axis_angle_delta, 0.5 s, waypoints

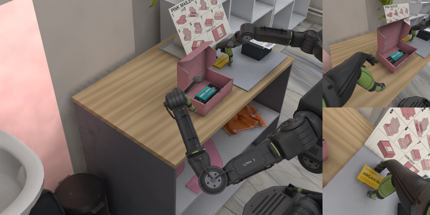R 651 -203 23, 0 0 -100, 100 4 0, 72, tips 15 3 124, 24 90 125, 6 91 126, -10 40 65, -21 39 60. L 477 264 132, -15 -55 -82, -96 26 0, 69, tips 15 -4 124, 24 -89 125, 6 -89 125, -10 -40 66, -22 -39 60. Base. Camera -291 1198 1175, 53 -54 -66, -72 -69 -1

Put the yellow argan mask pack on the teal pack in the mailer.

right position: -0.1 0.0 0.0; rotation: -0.08 0.91 0.40 0.1; gripper: 6.0; thumb: 0.0 0.7 0.0; index: 0.0 -0.7 0.0; middle: 0.0 -0.6 0.0; ring: 0.0 0.0 -0.1; little: 0.1 0.0 0.0
left position: 0.0 0.0 0.0; gripper: 7.0; thumb: 0.0 0.0 0.0; index: 0.0 0.0 0.0; middle: 0.0 0.0 0.0; ring: 0.0 0.0 0.0; little: 0.0 0.0 0.0
base: 0.0 0.0 0.0
